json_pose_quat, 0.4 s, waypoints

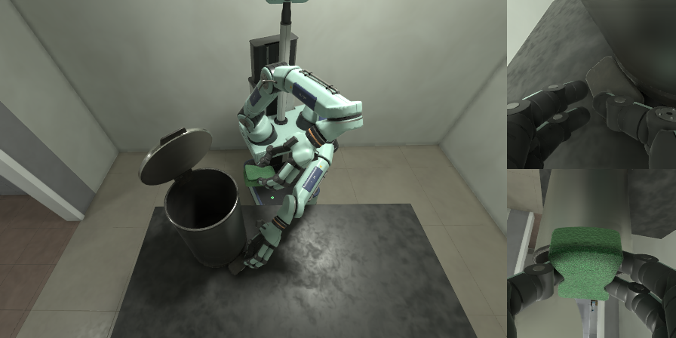R 622 -364 417, -12 -76 -64, 99 -16 0, 42, tips 0 -37 177, 15 28 178, -15 26 178. L 722 -476 38, 33 -82 -48, -87 -7 -49, 2, tips 0 12 176, 15 -13 178, -15 -13 178. Camera 1036 -520 968, -62 18 -76, 34 94 -5
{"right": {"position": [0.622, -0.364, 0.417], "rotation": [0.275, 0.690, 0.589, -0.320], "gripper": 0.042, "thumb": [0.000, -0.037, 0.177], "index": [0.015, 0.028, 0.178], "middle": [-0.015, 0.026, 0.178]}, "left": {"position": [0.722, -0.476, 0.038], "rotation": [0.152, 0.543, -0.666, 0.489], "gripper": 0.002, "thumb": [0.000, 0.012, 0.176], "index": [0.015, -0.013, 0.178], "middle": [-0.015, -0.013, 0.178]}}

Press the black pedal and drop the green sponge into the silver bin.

{"right": {"position": [0.621, -0.380, 0.417], "rotation": [0.275, 0.689, 0.589, -0.320], "gripper": 0.027, "thumb": [0.000, -0.032, 0.175], "index": [0.015, 0.024, 0.177], "middle": [-0.015, 0.023, 0.177]}, "left": {"position": [0.721, -0.476, 0.026], "rotation": [0.148, 0.542, -0.670, 0.484], "gripper": 0.016, "thumb": [0.000, 0.027, 0.181]}}
